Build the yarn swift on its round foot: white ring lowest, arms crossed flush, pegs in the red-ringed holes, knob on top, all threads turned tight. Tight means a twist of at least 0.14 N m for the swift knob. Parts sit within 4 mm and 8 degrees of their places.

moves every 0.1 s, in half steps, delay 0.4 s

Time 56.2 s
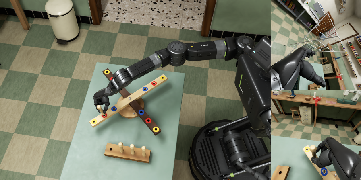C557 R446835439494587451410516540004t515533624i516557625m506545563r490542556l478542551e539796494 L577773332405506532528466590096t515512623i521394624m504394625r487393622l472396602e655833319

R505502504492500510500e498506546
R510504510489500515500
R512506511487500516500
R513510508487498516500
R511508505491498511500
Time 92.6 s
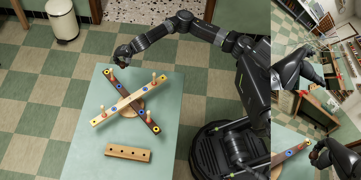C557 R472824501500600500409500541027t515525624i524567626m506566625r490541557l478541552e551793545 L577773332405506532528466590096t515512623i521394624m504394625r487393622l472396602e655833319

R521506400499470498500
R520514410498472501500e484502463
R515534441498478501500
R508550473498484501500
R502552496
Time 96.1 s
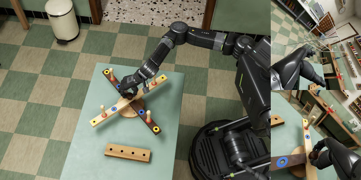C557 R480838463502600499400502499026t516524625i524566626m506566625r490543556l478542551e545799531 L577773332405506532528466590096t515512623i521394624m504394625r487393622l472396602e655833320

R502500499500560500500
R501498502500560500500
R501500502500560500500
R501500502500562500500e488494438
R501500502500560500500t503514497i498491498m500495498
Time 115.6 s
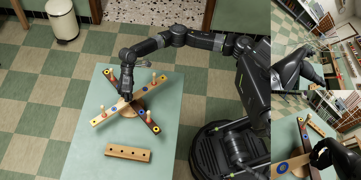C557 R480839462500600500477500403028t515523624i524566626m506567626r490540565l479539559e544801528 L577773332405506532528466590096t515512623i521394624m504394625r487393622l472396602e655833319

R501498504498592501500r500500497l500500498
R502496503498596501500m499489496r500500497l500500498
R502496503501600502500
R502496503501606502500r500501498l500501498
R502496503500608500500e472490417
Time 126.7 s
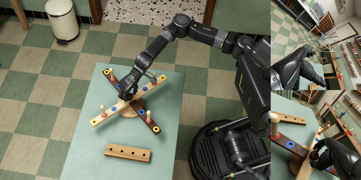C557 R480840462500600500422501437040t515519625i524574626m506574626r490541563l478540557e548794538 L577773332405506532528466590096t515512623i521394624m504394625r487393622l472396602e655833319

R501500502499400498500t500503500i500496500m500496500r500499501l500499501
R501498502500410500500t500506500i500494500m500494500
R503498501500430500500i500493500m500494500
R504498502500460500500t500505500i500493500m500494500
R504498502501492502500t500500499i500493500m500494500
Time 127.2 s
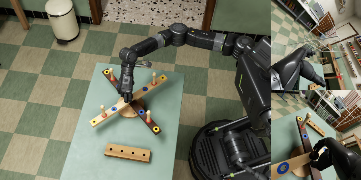C557 R480840463500600500492500400039t515520625i524574626m506574626r490541565l479540559e544800530 L577773332405506532528466590096t515512623i521394624m504394625r487393622l472396602e655833319

R501498504501526502500t500500499i500495499m500500499
R499498506501554502500t500510498i499496498m500497498l501500499e516510579
R499498506501580502500t501518497i498495498m500494497r500500497l501500497
R499498506500596500500t502521495i498492497m499490496
R499498503498598501500i498490497r500500497l501500497e531488583
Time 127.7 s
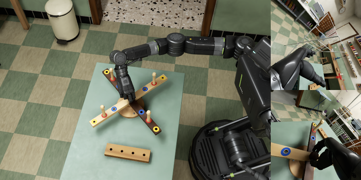C557 R480839462500600499530499404030t515521625i525565626m507566626r490540566l478539560e540799512 L577773331405506532528466590096t515512623i521394624m504394625r487393622l472396602e655833319

R499498503498594501500t503517495r500500497l501501497
R499498503498592501500t502517496m500490497
R499498503498588501500r500500497l500500498
R499498503499588503500r500500497l500500498
R499498503499592503500
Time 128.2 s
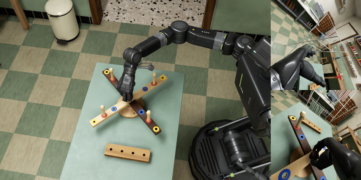C557 R480840462501600500458500409027t515525624i524566625m506567625r490540563l479539556e546800533 L577773332405506532528466590096t515512623i521394624m504394625r487393622l472396602e655833320

R501498504498598501500
R501496504498602501500r500501498l500501499
R499496503500606500500
R501496502500608500500e472488415
R502496503500608500500r500501499l500501499
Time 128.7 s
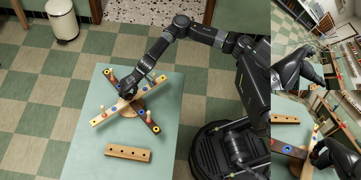C557 R480840462500600500405500468027t515525624i524566625m506567626r490540559l479540553e547794537 L577773331405506532528466590096t515512623i521394624m504394625r487393622l472396602e655833320

R502496503500594500500
R502496503500578500500t501515496i498492498m500492497
R504496502500546500500t501506499i499497499m500497499
R504496502500514500500t500499500i500501500m500501500r500499500l500499501e499494484
R504496502500480500500i500501500m500501500
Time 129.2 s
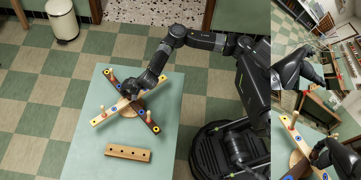C557 R480840463500600499419501558027t515524624i524565625m506567626r490541557l478541552e541792519 L577773331405506532528466590096t515512623i521394624m504394625r487393622l472396602e655833319

R502496503500454500500t500498500i500501500m500501500
R501498502500426500500t500498500i500502500m500502500
R501500502500404500500t500496500i500505500m500505500r500500501e519498587
R501500502500392500500i500507500m500505500r500500503l501499502
R501498502500392500500t500498500i500504500r500499504l501499505
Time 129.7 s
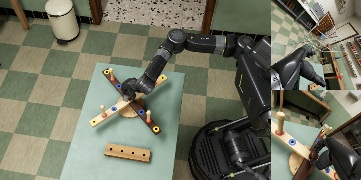C557 R480840463500600500430501572030t515523625i524568626m506569626r491540557l478540552e540792511 L577773332405506532528466590096t515512623i521394624m504394625r487393622l472396602e655833319

R503498501500392500500r500500506e527512571
R503500501498394501500t500501500l500500503
R501500502497400499500r500500502l500500503e518508536
R499500503497406499500r500500502l500500502
R499496503497410499500l500500502
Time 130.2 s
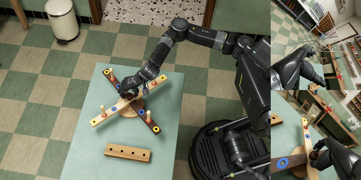C557 R480840463501600501400501493040t515519625i524574626m506574626r491540560l479539555e545793531 L577773332405506532528466590096t515512623i521394624m504394625r487393622l472396602e655833319

R501500502499414498500r499500502
R500498500500412500500
R501498502500408500500
R501500502500402500500t500501500i499498500m500498500
R501498502500406500500t500505500i499494500m500494500
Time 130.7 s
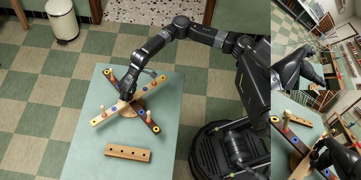C557 R480840463501600500440500420039t515520625i524574626m506574626r491540565l479539559e548796538 L577773332405506532528466590096t515512623i521394624m504394625r487393622l472396602e655833320

R503500501500420500500i500494500
R503496501500448500500t500505500i500493500m500493500
Rt499500500i500493500m500493500
R501498504501514502500i500493499m500496499
R501498504501544502500t499508498i500497499
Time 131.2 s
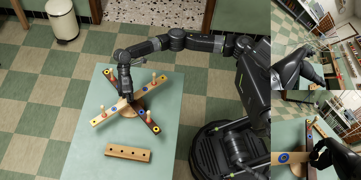C557 R480840463500600499518499402033t515522625i523570626m506570626r490540566l478539560e542800521 L577773332405506532528466590096t515512623i521394624m504394625r487393622l472396602e655833320

R499498506501570502500t501516496i499496498m500496497r500501498l501500498
R499498506500590500500t503522494i498493497m500492496r500500497e527502603
R499498503498600501500t503519495m499491496l501500497
R499498503498598501500i498490498r500500497
R501496502499592503500t502517496m499490497r500500497l501500497
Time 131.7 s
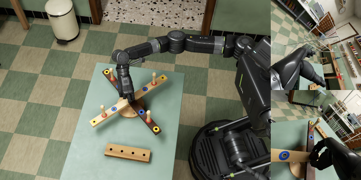C557 R480840462500600500514500401029t514522625i524565626m506567626r490540566l478539560e541800517 L577773331405506532528466590096t515512623i521394624m504394625r487393622l472396602e655833320

R501496502499588503500i499490497
R501496502498586501500r500501497l500500498
R501496504498590501500l500500498
R502496503498596501500
R501496502498600501500r500501498l500501498
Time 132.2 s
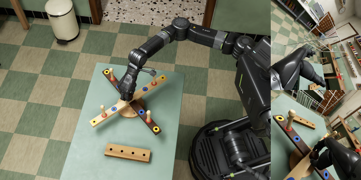C557 R480840462500600500436500423027t516524624i524566626m506567626r490540561l479539555e547798537 L577773332405506532528466590096t515512623i521394624m504394625r487393622l472396602e655833319

R501496502500606500500
R501496502500608500500e472488422
R502496503500608500500r500501499l500501499
R502494503500602500500e477490404
R502496503500586500500
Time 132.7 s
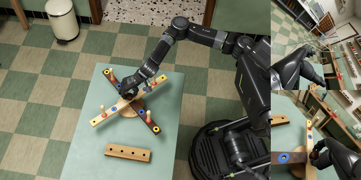C557 R480840463500600499400500497027t516525624i525566625m506567626r490541558l478540553e546794534 L577773332405506532528466590096t515512623i521394624m504394625r487393622l472396602e655833319

R504494502500562500500r499501499l500501499
R504496502500530500500
hold
R504496502500500500500
hold
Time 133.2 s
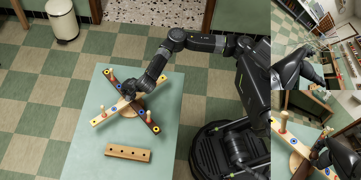C557 R480840463500600499432500574027t516524624i525565625m505566626r490542557l478541551e540792513 L577773331405506532528466590096t515512623i521394624m504394625r487393622l472396602e655833319

Rt500510498i499495499m500495498
R503496501499496498500t500501500i500499500m500499500
R503496501499484498500t500499500i500501500m500501500
R501496502500462500500t500498500i500501500m500501500
R501498502500438500500t500498500i500502500m500502500
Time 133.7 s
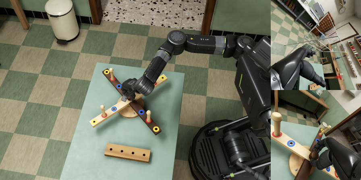C557 R480840463500600500439500579027t516524624i525565625m505566626r489543556l478542551e540793509 L577773332405506532528466590096t515512623i521394624m504394625r487393622l472396602e655833319

R501500502500414500500t500497500i500502500m500503500e516496579
R501500502500398500500t499496500i499506500m500506500r500499502l500499501
R502498503500392500500t499498500m501505499r500498506l501497503
R502498503500392500500m501503499r500499505l501498506
R503498501499396498500r500499503l501499504e525510561
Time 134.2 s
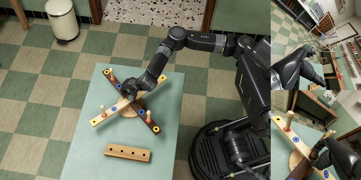C557 R480840463500600500416500554032t516522625i525568626m505569626r489543556l478542551e541792516 L577773332405506532528466590096t515512623i521394624m504394625r487393622l472396602e655833320

R501500502499398498500r500500502e520502542
R499498503498406501500r500500502l500500502
R499498503498410501500
R501500502499414498500r500500502
R501500502499412498500r500500502l501500502
